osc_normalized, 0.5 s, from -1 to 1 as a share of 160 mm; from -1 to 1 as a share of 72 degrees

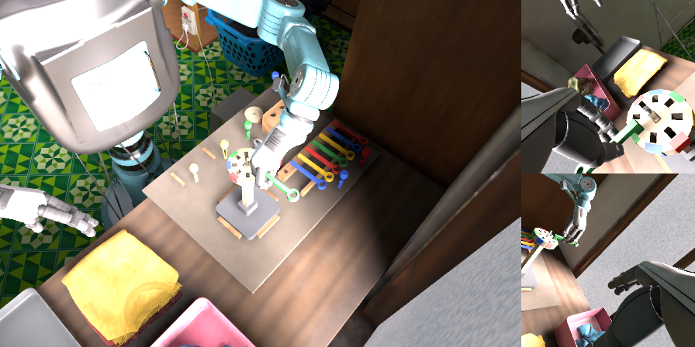R 447 -282 353, 26 22 -94, 72 61 34, 96, tips 15 -12 123, 21 106 124, 4 106 125. L 574 86 265, 2 3 -100, -8 100 3, 5, tips 15 -36 125, 20 -56 125, 4 -56 125. Base. Camera 879 -238 991, -37 37 -85, 68 73 2

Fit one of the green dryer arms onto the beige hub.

[0.000, 0.000, 0.000, 0.000, 0.000, 0.000, -1.00, 0.000, 0.000, 0.000, 0.000, 0.000, 0.000, 0.000, 0.000, 0.000, -0.001, -0.001, -0.068, 0.000, 0.000, 0.000, 1.00, 0.000, 0.000, 0.000, 0.000, 0.000, 0.000, 0.000, 0.000, 0.000, 0.000, 0.000, 0.000]
